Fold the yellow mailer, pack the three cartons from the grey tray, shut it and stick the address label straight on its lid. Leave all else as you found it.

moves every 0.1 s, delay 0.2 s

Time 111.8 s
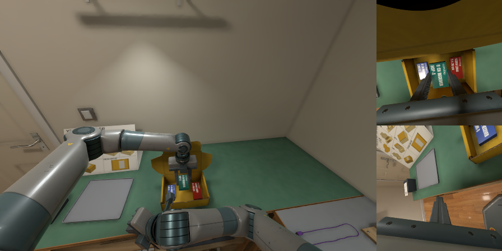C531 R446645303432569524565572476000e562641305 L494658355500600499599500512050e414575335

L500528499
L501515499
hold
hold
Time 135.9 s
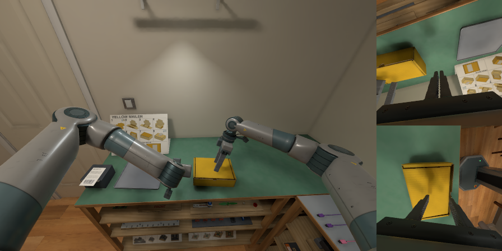C531 R541643376475596485468477408052e614580324 L481637368501569572401489513009e403551332

R510494533489540491500 L423507486500515516500e410525449
R510494532489540491484 L422507484500516517504e408534437
R509494532489540490500 L422506483500517517500e413531428
R509493532489540490484 L423504482500517518500e421525420
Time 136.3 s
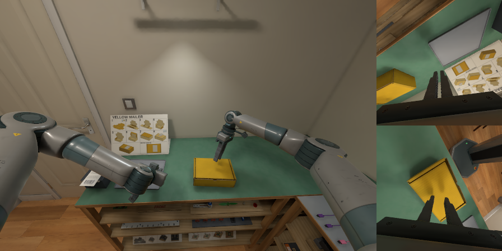C531 R544642388476595482428470438019e607577329 L455641363502570572409471530013e375557316

R510494532490540490500 L425502482500518518500e430522413
R510494530491538490500 L425502481500518519504e438513410
R508497520494527493500 L426501480501519520500e447506408
R504497510497514496500 L426500479501520520500e458500408
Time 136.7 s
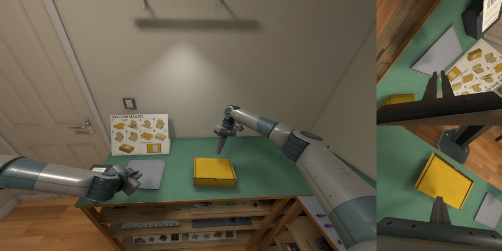C531 R548640399477595480405474482000e595573335 L430642358502570571425454548017e349564287

L425500477500521521500e467501406
L425501477500522522503
L425503478500522523500
L426505480501522523500
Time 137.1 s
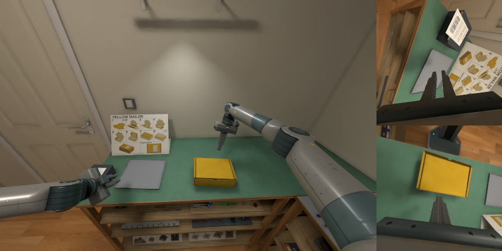C531 R549639403478595479402478501000e591572336 L404642351502571571451439562020e336564255

L431508483501521522500
L438510486500519519500
R501500499 L455509489500515514500
L472505493500509509505
